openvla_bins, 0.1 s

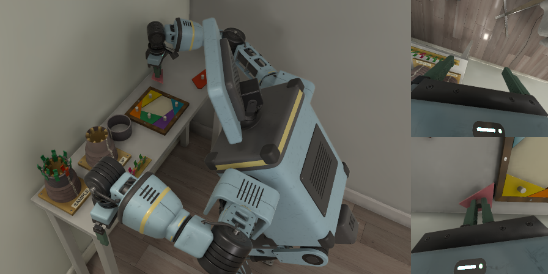R -204 -274 1777, -5 63 77, -23 74 -63, 11. L -234 221 1082, -5 64 77, -37 70 -61, 110. Base. Camera 1267, 5 -64 -77

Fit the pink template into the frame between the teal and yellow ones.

130 133 123 127 145 149 1 128 128 128 128 128 128 255 128 128 128
